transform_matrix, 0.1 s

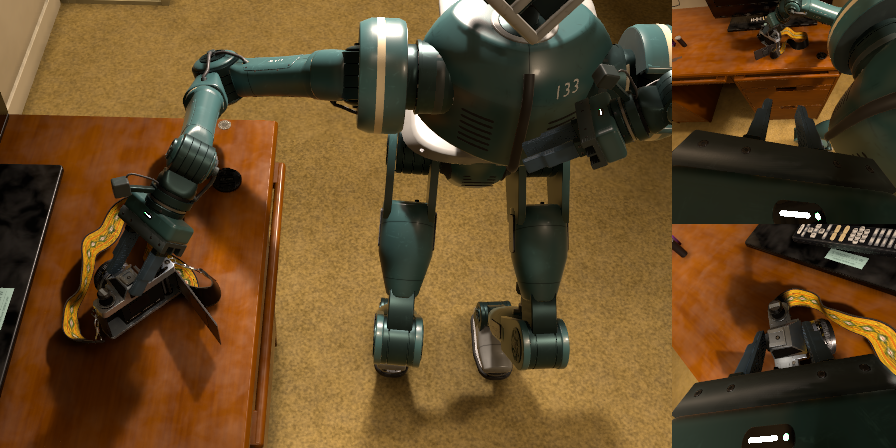R 334 -594 848, 58 -48 -66, -70 -71 -9, 50. L 248 -3 1048, 3 -85 -53, -96 13 -25, 33. Camera 1077 -272 1923, -62 0 -78, -2 100 1
right matrix: 0.428 -0.697 0.576 0.334 -0.512 -0.712 -0.481 -0.594 0.745 -0.089 -0.661 0.848; gripper: 0.050
left matrix: -0.280 -0.960 0.025 0.248 -0.519 0.129 -0.845 -0.003 0.808 -0.250 -0.534 1.048; gripper: 0.033

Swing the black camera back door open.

right matrix: 0.434 -0.697 0.570 0.335 -0.519 -0.711 -0.475 -0.594 0.737 -0.090 -0.670 0.849; gripper: 0.040
left matrix: -0.280 -0.960 0.026 0.248 -0.518 0.129 -0.845 -0.003 0.808 -0.250 -0.534 1.048
